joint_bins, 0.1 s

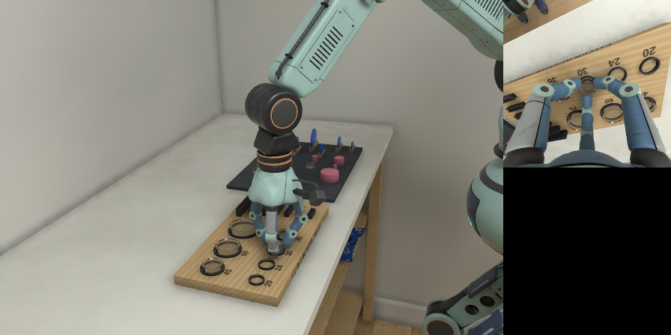R joints -41 41 91 -9 42 8, 389 366 40, 0 0 -100, 77 64 0, 23, tips 0 -19 147, 17 10 147, -17 10 147. Torso joints 256. Base. Camera 122 1093 504, 36 -85 -38, -93 -38 -4

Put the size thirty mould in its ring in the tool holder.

128 128 128 128 128 128 14 128 128 129 130 129 129 126 129 129 128 128 128 128
